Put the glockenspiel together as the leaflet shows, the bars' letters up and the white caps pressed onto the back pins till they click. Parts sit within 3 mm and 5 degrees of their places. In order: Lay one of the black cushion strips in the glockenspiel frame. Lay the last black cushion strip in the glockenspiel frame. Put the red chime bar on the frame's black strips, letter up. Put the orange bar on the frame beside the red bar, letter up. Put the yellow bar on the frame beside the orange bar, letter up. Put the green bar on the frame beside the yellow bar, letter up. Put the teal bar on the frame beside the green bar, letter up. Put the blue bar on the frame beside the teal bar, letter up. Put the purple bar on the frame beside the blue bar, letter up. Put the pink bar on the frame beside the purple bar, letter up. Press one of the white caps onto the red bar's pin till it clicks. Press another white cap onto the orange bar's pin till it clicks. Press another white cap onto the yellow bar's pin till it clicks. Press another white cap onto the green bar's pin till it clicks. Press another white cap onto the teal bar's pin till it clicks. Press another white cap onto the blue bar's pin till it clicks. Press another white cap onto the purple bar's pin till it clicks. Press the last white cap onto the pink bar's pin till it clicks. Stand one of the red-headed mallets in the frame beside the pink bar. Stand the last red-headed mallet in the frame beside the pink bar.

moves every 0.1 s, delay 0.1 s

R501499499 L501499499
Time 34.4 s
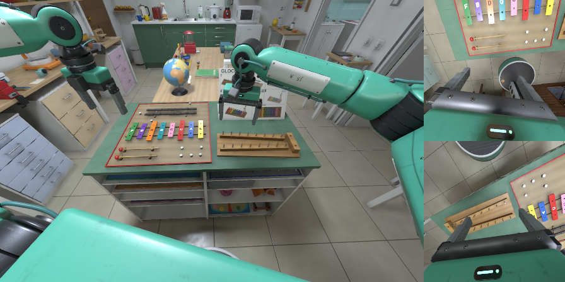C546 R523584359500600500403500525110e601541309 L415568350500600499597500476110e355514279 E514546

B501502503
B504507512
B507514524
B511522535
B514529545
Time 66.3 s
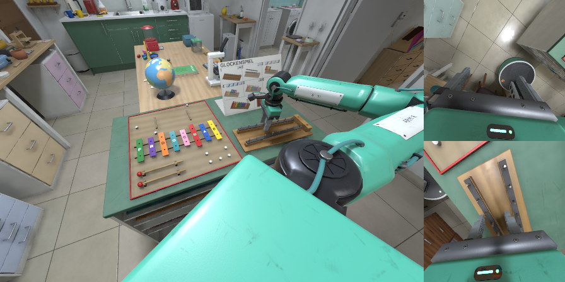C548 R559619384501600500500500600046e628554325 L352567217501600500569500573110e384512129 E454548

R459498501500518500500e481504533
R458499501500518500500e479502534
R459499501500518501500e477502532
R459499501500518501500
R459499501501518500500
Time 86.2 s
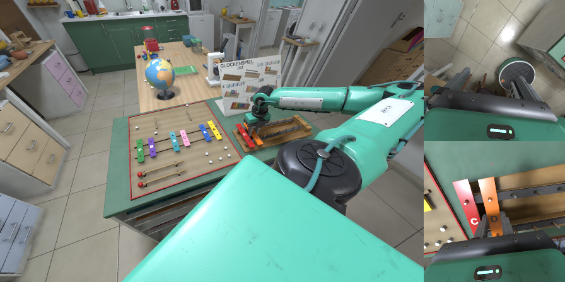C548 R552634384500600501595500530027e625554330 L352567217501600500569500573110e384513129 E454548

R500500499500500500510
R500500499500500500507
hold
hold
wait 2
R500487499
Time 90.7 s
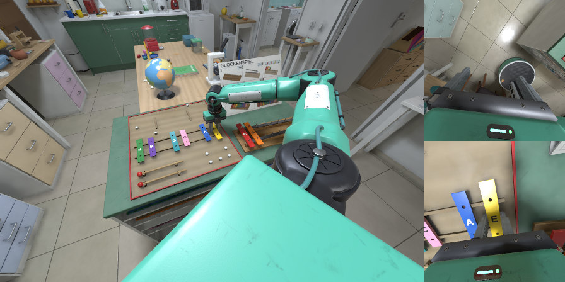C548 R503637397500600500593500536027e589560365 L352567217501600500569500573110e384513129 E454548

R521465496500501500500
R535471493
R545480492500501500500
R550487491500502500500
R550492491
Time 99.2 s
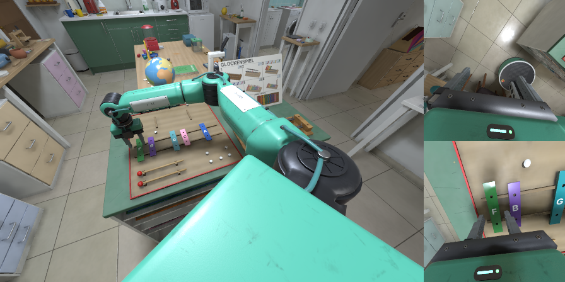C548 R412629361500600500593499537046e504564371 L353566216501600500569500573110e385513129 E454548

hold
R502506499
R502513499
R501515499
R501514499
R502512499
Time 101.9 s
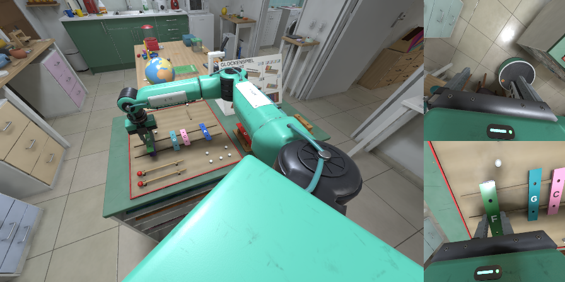C548 R433625365499600501593500536027e528562377 L353566216501600500569500572110e385513129 E454548

R555495510
R555495509e553495500
R555495509499501500500e553492497
R554495510 Le499498502
R554495510e551496490
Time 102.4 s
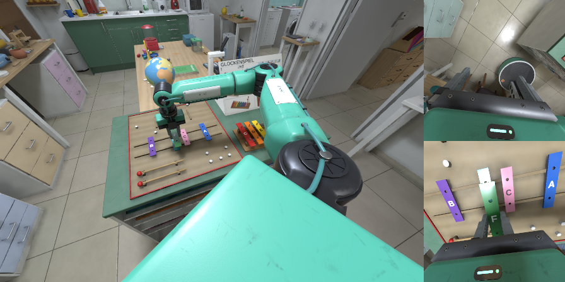C548 R462621370499600501594500535027e558557377 L352565216501600500569499572110e385512129 E454548

R556495509500501499500
R556496509
R554493510
R554495509
R554495509500501500500
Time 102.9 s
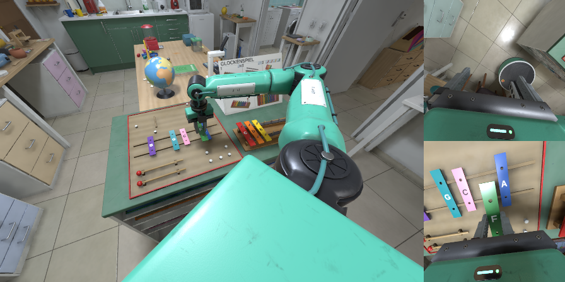C548 R493619376500600500594500534027e588557366 L352565217501600500569500572110e385512129 E454548

R554495510
R554496509e542494469
R554497509
R553497509501501499500
R555498509
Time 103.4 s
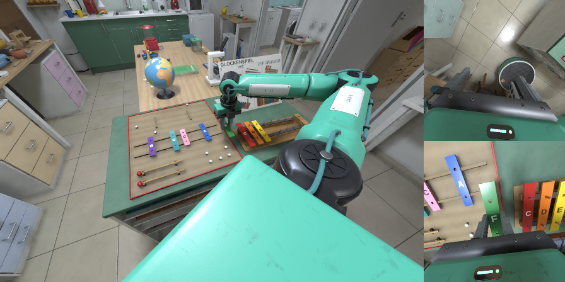C548 R522619381500600501594500533027e612555348 L352566217501600500569500573110e384513129 E454548

R554499509500501500500
R554499510
R553500510e523498467
R554501509e521501467
R553501509501501500500e518499468
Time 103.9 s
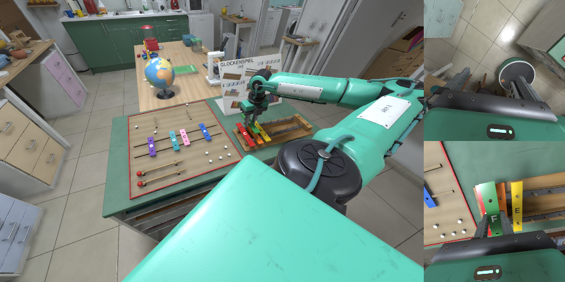C548 R552619387500600501595500532027e626554328 L352566217501600500569500573110e384512129 E454548

R549502508e514498473
R541504506500501499500e509498481
R527510504e504499491
R513515502e501501498
R504510501
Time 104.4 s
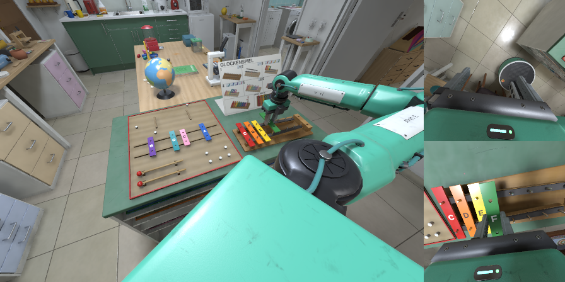C548 R573623390501600501595499531027e631553319 L352566217501600500569500573110e384512130 E454548

R501502499
hold
hold
hold
hold
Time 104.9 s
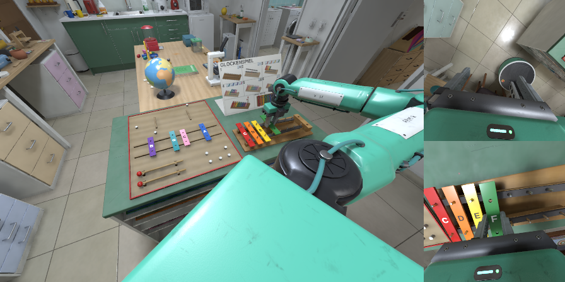C548 R574625390501600501595499531027e631554319 L352566217501600500569500573110e384513129 E454548

R499499499
hold
hold
R500499499
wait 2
R500500499
R500502499
R500503498500500501500
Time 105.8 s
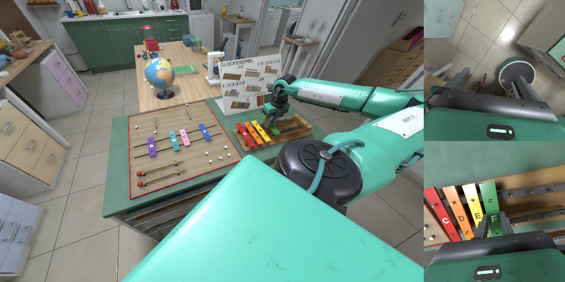C548 R573625390501600501595499531027e631554319 L352566217501600500569500573110e384513129 E454548

R501504498
R501504499
R501504499
R500503499
R500503499
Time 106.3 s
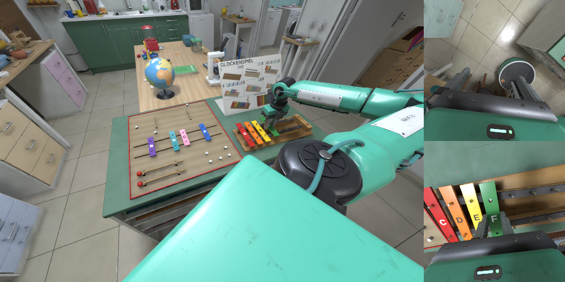C548 R573628390500600501595500531027e631553319 L352566217501600500569500573110e384513129 E454548

R500503499
R500504499
R500504499
R500504499
R501504499
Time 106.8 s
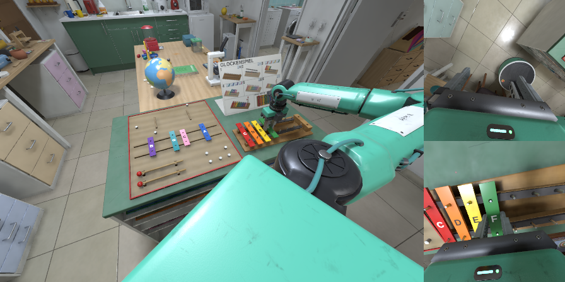C548 R573631390500600501595500530027e630553320 L352566217501600500569500573110e384513129 E454548

R501503499
R500502499
hold
hold
hold
R501499499500500500510
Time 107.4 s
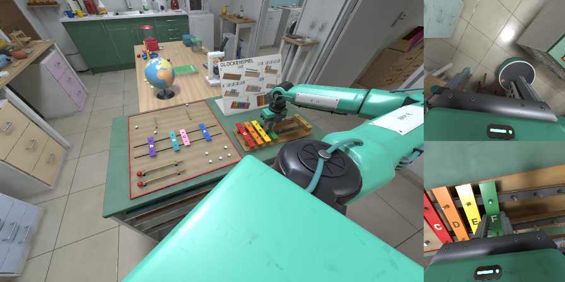C548 R573632390500600501595500530027e630553320 L352566217501600500569500573110e384513129 E454548

R501499499500500500507
hold
hold
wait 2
R500487500
R498474499500500500512e501502497
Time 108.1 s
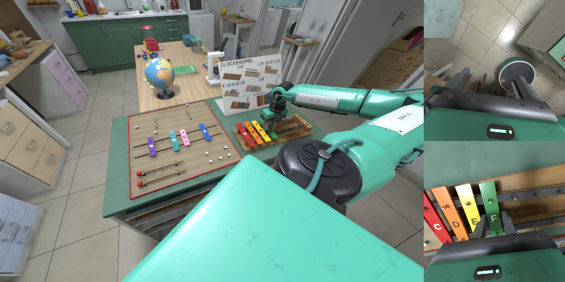C548 R573632390500600501595500530034e630553320 L352566217501600500569500573110e384513129 E454548

R488468497e500503500
R476469497e496502509
R462479495e491501519
R452491494500499500500e485502529
R448497493e481504534
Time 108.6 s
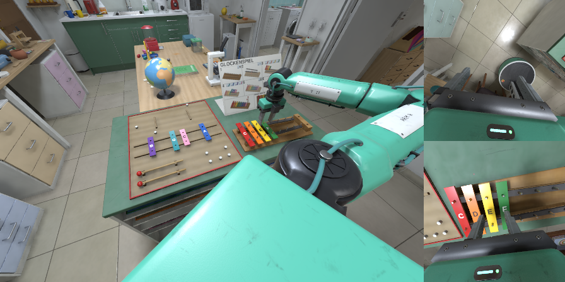C548 R560617389500600501595500531046e627554327 L352565217501600500569500572110e384512130 E454548

R447498493500499500500
R447499493
R447499493
R448500493500499500500
R448500493
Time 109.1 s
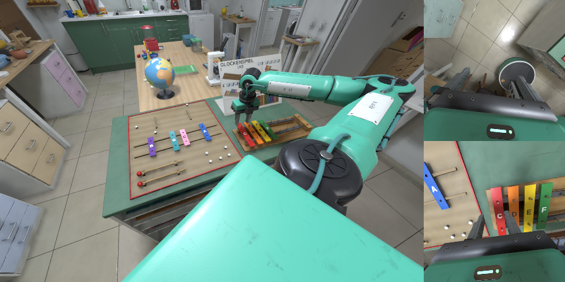C548 R531617385500600501595499532046e612555347 L352566217501600500569500573110e384513129 E454548

R447501493500499501500
R447502493
R449503493500499500500
R448504493
R448505493500499500500e452502528
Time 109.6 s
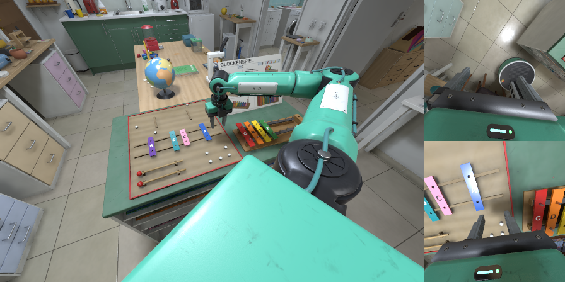C548 R501619382501600501594499534046e590558365 L352566217501600500569500573110e384513129 E454548

R447505493
R448504493
R448505493500499501500
R449505493
R450505493500499501500
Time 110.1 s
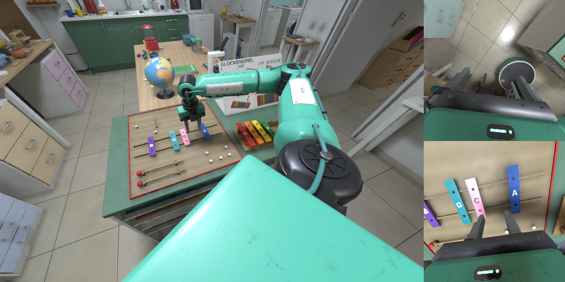C548 R472622378501600500594499535046e562559376 L352565217501600500569500573110e385513129 E454548

R454506494
R462507495501499500500
R477511497
R490515498
R498511499500500501500
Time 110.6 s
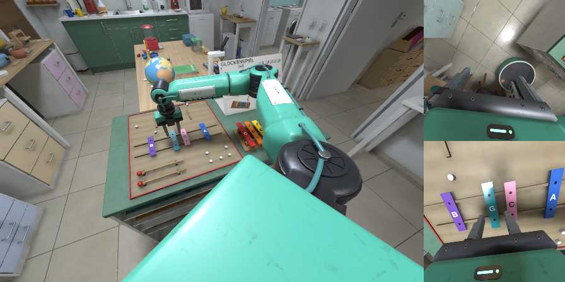C548 R452627376501600501593499536046e544562378 L353565216501600500569500573110e385513129 E454548

hold
hold
hold
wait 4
R501499500
hold
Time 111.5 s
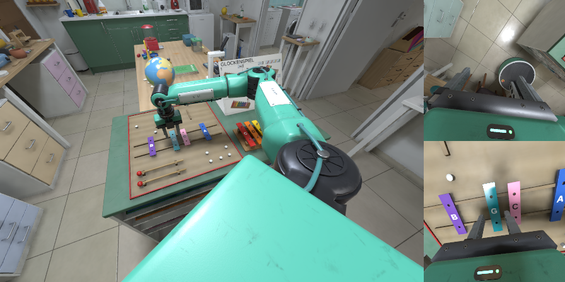C548 R452629376500600501593499536046e544563378 L352565216501600500569500573110e385513129 E454548

hold
R501507500e498499500 Le498494502
R501514500
R501515500
R501514499
R501511499
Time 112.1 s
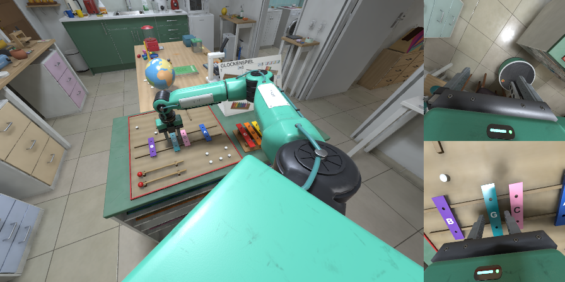C548 R452637376500600501593499536046e543566378 L352567216501600500569500573110e384513129 E454548

R501509500
R501506500
R501504500
hold
hold
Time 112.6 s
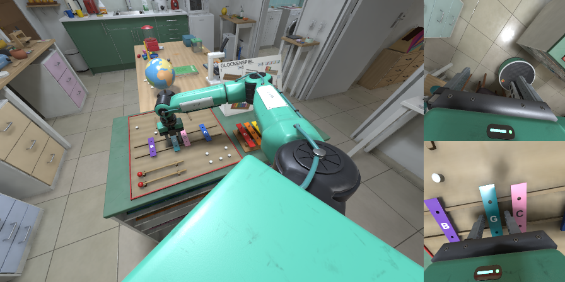C548 R452640376500600501593499536046e543568378 L352567216501600500569500573110e384513129 E454548

R500499499500500500460
R500499499500500500460
R501499500500500500464
hold
hold
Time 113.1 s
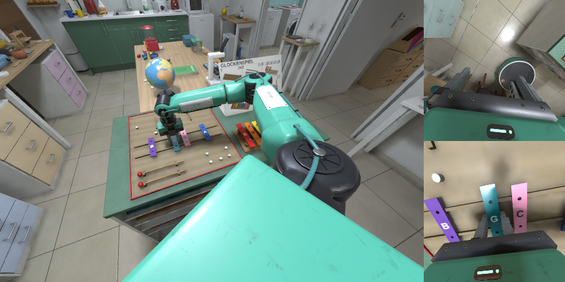C548 R452640376501600501593499536027e543568377 L352567216501600500569500573110e384513129 E454548

hold
R501487499
R503475499
R513468501
R526469503
R539478505
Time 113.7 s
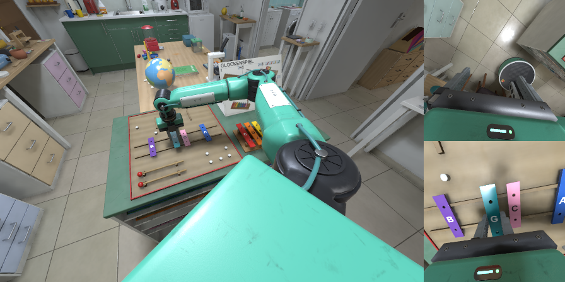C548 R456630376500600501593499536027e550563378 L353567216501600500569500573110e385513129 E454548

R549488506
R553493507500501500500
R553494507
R553493506499501500500
R552493506
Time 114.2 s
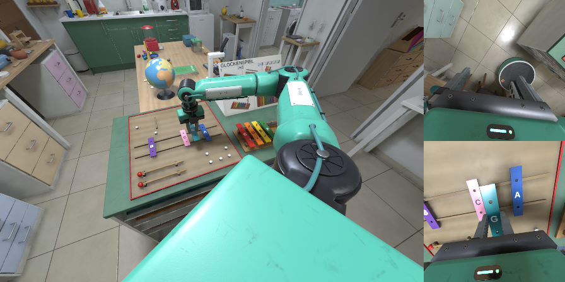C548 R482624380500600501594500535027e577560371 L352567216501600500569500573110e384513129 E454548

R553493507500501499500
R553494507
R552494506500501500500
R551495506
R552496506
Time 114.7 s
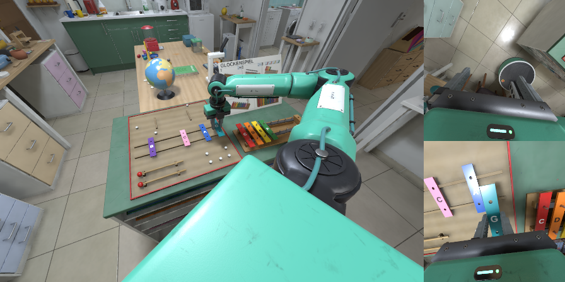C548 R511621384500600501594500533027e602556356 L352567217501600500569500573110e384513129 E454548

R552496506500501500500
R553497507e533496467
R553497507e530498467
R552498506500501500500e527499467
R551499506
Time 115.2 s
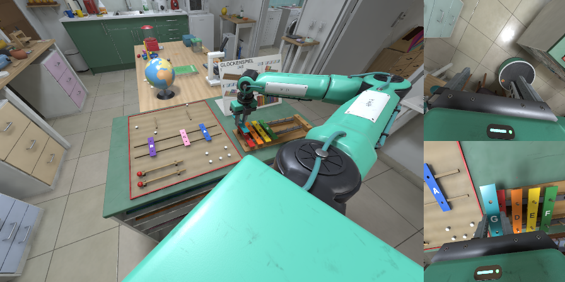C548 R540620388499600501595500533027e621554337 L352566217501600500569500572110e384513129 E454548

R552500506501501499500
R553500506
R553500506500501500500
R551500507e514499473
R546501506e509501480
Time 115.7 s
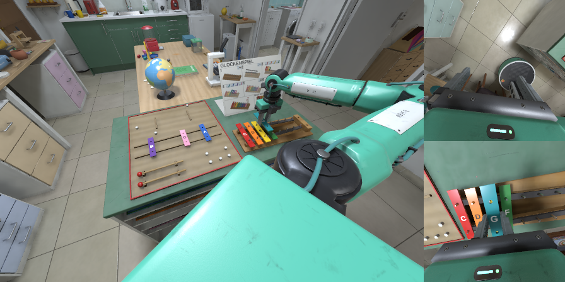C548 R569621392499600501595500531027e630552320 L352567217501600500569500573110e384513129 E454548

R539503505e507499484
R525509502e504500491
R512514501501501499500
R504510500
R501502499500500500500
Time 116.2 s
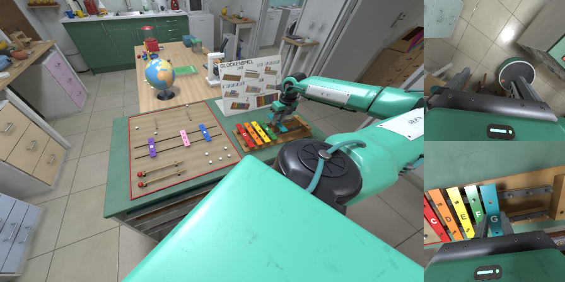C548 R584626394500600501595500530027e632552316 L352567217501600500569500573110e383513129 E454548

hold
R500499499
hold
hold
R499499499
hold
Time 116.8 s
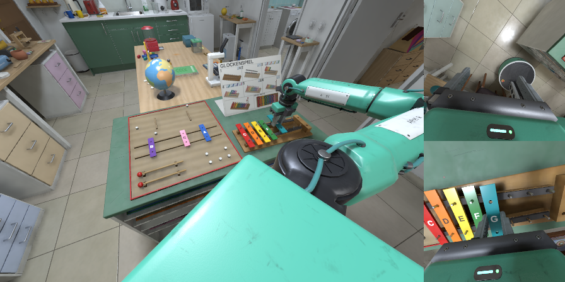C548 R584626394500600501595500530027e632552316 L352567217501600500569500573110e384513129 E454548

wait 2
R500500498
R500502498
R501504498
R501505499
R500505499
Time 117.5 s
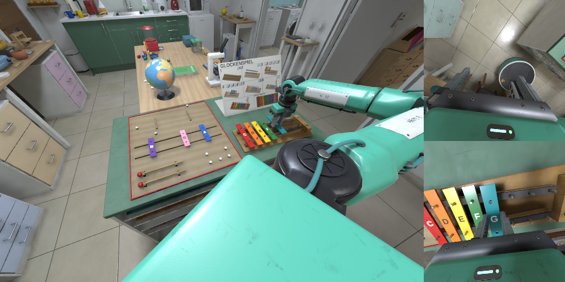C548 R584628393500600501595500530027e632552316 L352567217501600500569500573110e384513129 E454548

R500504499
R500504499
R500504499
R500504499
R500505499
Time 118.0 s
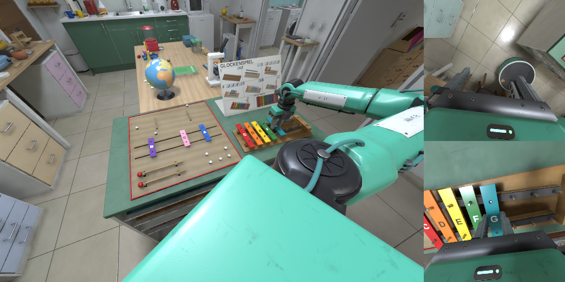C548 R584631393500600501595500530027e631552317 L352567217501600500569500573110e384513129 E454548

R500505499
R500504499
R500503499
hold
hold
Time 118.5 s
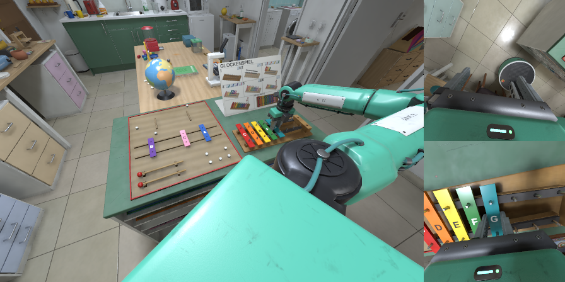C548 R584634394500600501595500530027e631552318 L352567217501600500569500573110e383513129 E454548

R500499499500500500510
R500499499500500500507
hold
R501499499
hold
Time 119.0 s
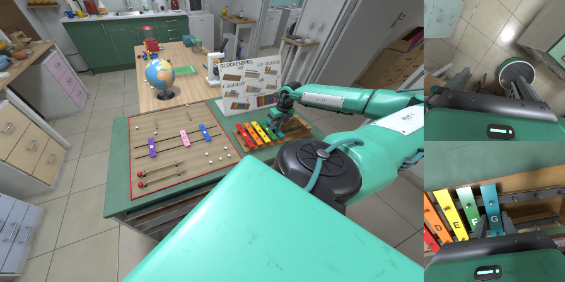C548 R584634394500600501595500530034e631552318 L352567217501600500569500573110e384513129 E454548

hold
hold
R500487499e501502497
R499475499500500500512e502501495
R490469499e500501500
R479469499e497501507
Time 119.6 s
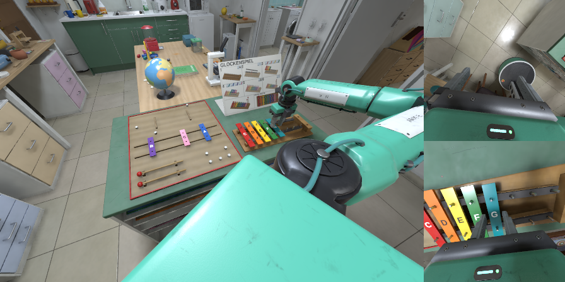C548 R582625393500600501595500530046e632552317 L352567217501600500569500573110e384513129 E454548

R465480499
R453491499500499500500
R449498499
R449499498499499500500
R449499498500498500500
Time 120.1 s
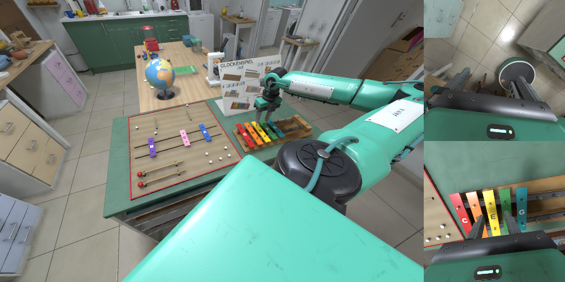C548 R557620393500600500595500531046e625553330 L352567217501600500569500573110e384513129 E454548

R450498498
R449498498500499500500
R449499498
R448500498500499501500
R449501498
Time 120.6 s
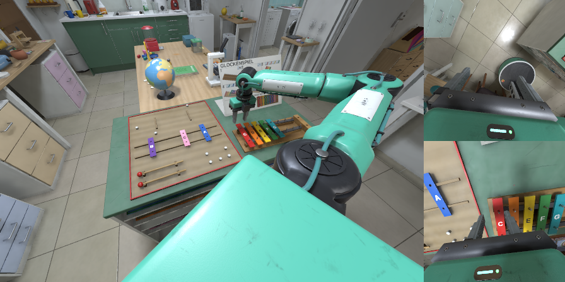C548 R529619393501600500594499533046e610555349 L352567217501600500569500573110e384513129 E454548

R450503498500499500500
R450505498500498500500
R451507499
R452509499e458504527
R457511498500499500500
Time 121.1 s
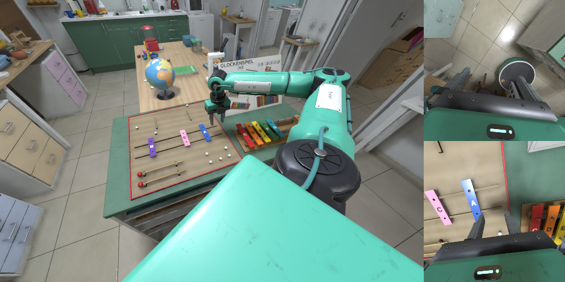C548 R501623392501600500594499535046e589558365 L352567217501600500569500573110e384513129 E454548

R464511498
R479515498
R491516499
R499510500
hold
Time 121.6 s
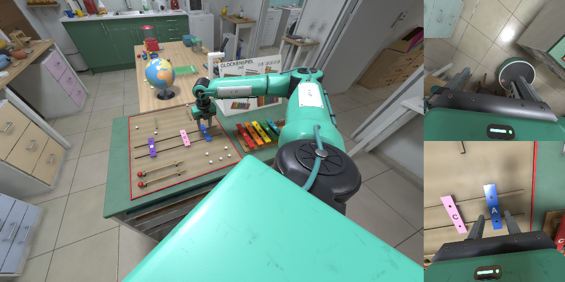C548 R490631392501600500593499536046e579561370 L352567216501600500569500573110e384513129 E454548

hold
R500499499
R500500499
R500506499
R501513499500499501500
R501515499
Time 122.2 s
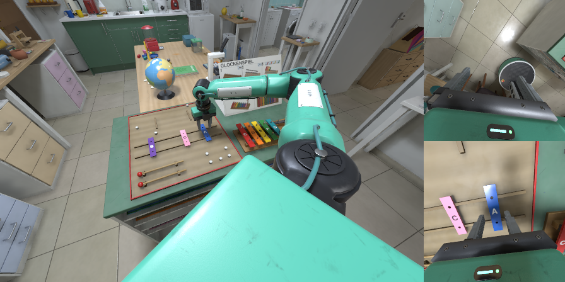C548 R490633392501600500593499536046e579562370 L352567217501600500569500573110e384513129 E454548

R500513500
R500511500
R501509499
R501506499
R501504499
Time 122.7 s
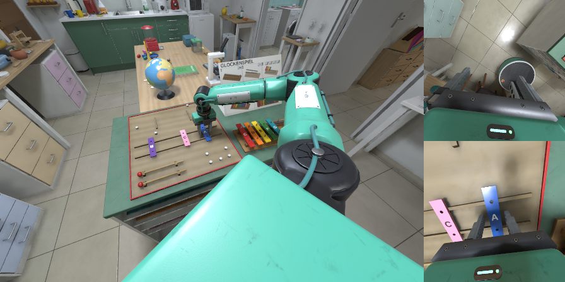C548 R490640392500600500593500537046e578563370 L352567217501600500569500573110e384513129 E454548

hold
R500500500
R500499500501500500460
R501499499501500500460
R501499499500500500460
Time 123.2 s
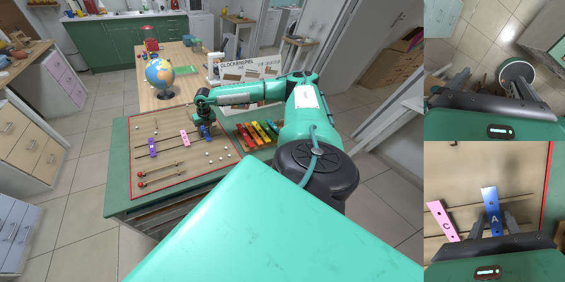C548 R490641392500600501593500537032e578563370 L352567217501600500569500573110e384513129 E454548

R500499500500500500490
R500499500500500500490
R501499499500500500490
hold
hold
hold
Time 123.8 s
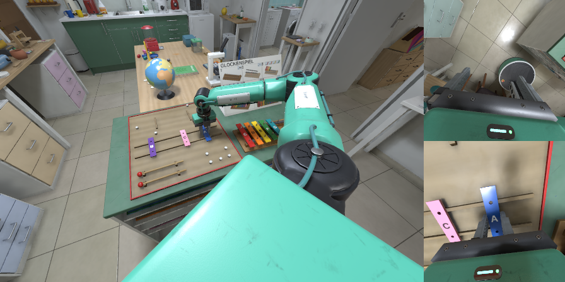C548 R490641392500600501593500537027e578563370 L352567217501600500569500573110e384513129 E454548

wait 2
R500488500
R502476500
R511468500
R521467500500501500500
R535474501
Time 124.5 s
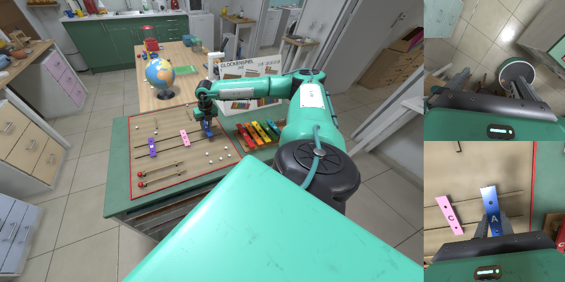C548 R495628392500600501593500536027e584560368 L352567216501600500569500573110e384513129 E454548

R545483501
R550488502500501500500
R550489502
R550491502499501500500
R551494502
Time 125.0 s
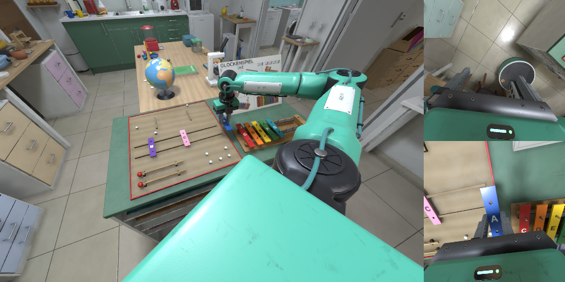C548 R521621393500600500594500535027e605556354 L352567217501600500569500573110e384513129 E454548

R551496502500501499500
R550497501e529497470
R550498501500501500500e527499469
R551499502500502500500e526499468
R552499502
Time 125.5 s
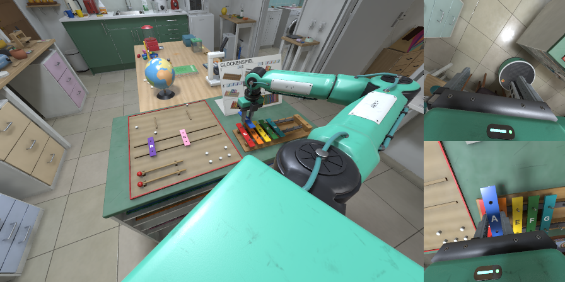C548 R549620395500600500594500533027e621554336 L352567217501600500569500572110e384513129 E454548

R551500502500501500500
R551500502
R551499502501501500500
R550499501e512497475
R548499501500501499500e510499478
